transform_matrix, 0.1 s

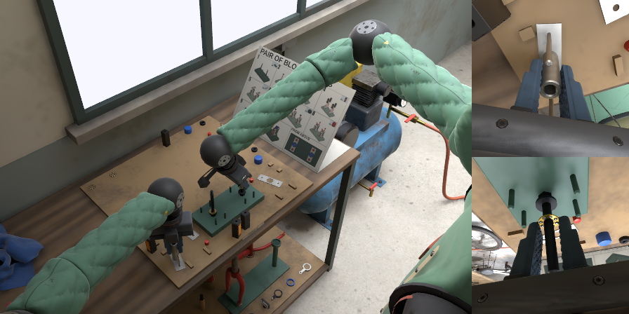R 729 -171 84, -4 -45 -89, 100 -7 -1, 19. L 716 119 59, 0 0 -100, -63 -78 0, 19. Camera 86 550 1050, 51 -55 -66, -74 -67 -1
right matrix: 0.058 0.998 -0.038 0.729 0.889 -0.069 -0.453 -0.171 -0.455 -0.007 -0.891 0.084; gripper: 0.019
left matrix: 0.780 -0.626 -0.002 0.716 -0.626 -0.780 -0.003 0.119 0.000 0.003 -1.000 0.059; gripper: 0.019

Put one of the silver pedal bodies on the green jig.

right matrix: 0.059 0.998 -0.036 0.729 0.890 -0.069 -0.450 -0.172 -0.452 -0.006 -0.892 0.066; gripper: 0.000
left matrix: 0.779 -0.627 -0.002 0.716 -0.627 -0.779 -0.004 0.119 0.001 0.004 -1.000 0.058; gripper: 0.000
